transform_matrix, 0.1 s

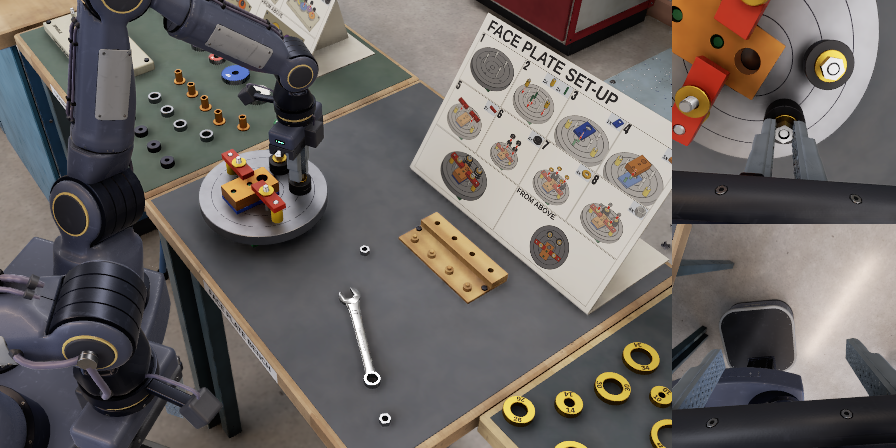R 399 -199 310, 0 0 -100, 0 -100 0, 110. L 277 477 98, 0 0 -100, 10 100 0, 15. Base. Camera 728 -518 1046, -25 66 -70, 94 35 -1
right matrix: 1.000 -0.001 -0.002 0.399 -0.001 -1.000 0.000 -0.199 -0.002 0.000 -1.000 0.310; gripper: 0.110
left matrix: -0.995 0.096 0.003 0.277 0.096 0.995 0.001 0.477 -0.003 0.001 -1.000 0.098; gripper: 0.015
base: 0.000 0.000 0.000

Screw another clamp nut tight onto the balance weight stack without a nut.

right matrix: 1.000 -0.001 -0.001 0.399 -0.001 -1.000 0.000 -0.199 -0.001 0.000 -1.000 0.310
left matrix: -0.988 0.152 0.002 0.277 0.152 0.988 0.000 0.477 -0.002 0.001 -1.000 0.098; gripper: 0.000
